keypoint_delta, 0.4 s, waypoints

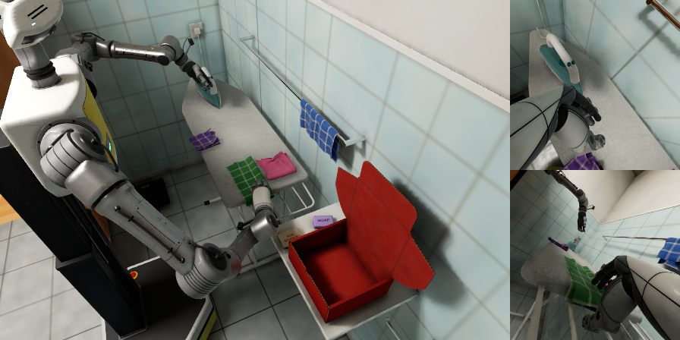R -42 980 844, -3 79 61, -3 -61 79, 60, tips 12 13 134, 25 89 135, 7 89 135, -12 90 132. L -264 767 1369, 60 61 -52, -5 -62 -79, 26, tips 15 -30 134, 25 -71 136, 7 -72 135, -11 -72 131. Base. Camera 999, -4 70 71, 100 6 0

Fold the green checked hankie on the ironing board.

R499502504501502496500497504t500498500i500502500m500502500r500502500 L500500500500497496500502503t500500500i500500500m500500500r500500500 B500500500
